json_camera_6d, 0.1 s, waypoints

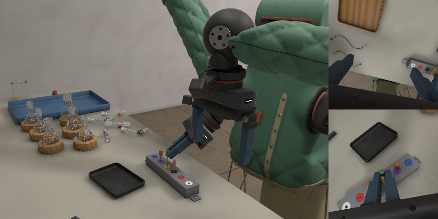R 20 120 869, -75 65 13, -14 -34 93, 9. L 106 71 596, -2 94 33, -60 -28 75, 110. Camera 474, 2 -94 -33
{"right": {"position": [0.020, 0.120, 0.869], "rotation": [-0.651, -0.677, -0.343, -0.138, -0.339, 0.931], "gripper": 0.009}, "left": {"position": [0.106, 0.071, 0.596], "rotation": [-0.801, 0.184, -0.569, -0.598, -0.277, 0.752], "gripper": 0.110}}

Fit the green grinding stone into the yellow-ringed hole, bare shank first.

{"right": {"position": [0.020, 0.124, 0.871], "rotation": [-0.649, -0.676, -0.348, -0.137, -0.346, 0.928], "gripper": 0.000}, "left": {"position": [0.106, 0.070, 0.596], "rotation": [-0.801, 0.183, -0.570, -0.598, -0.276, 0.752], "gripper": 0.110}}
